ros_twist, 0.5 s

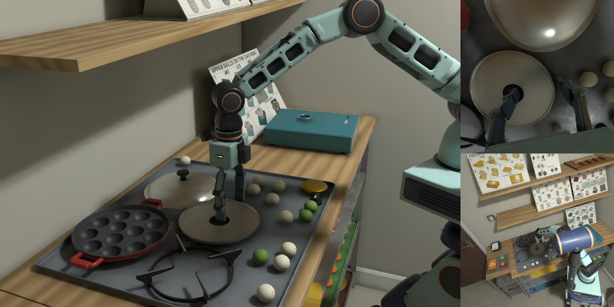R 363 493 31, 1 0 -100, 42 -91 1, 90. Base. Camera -445 1084 595, 74 -55 -39, -60 -80 -2

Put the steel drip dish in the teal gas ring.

twist: {linear: {x: 0.000, y: 0.000, z: 0.000}, angular: {x: 0.00, y: 0.00, z: 0.00}}
gripper: {position: 0.070}
cmd_vel: {linear: {x: 0.000, y: 0.000}, angular: {z: 0.000}}
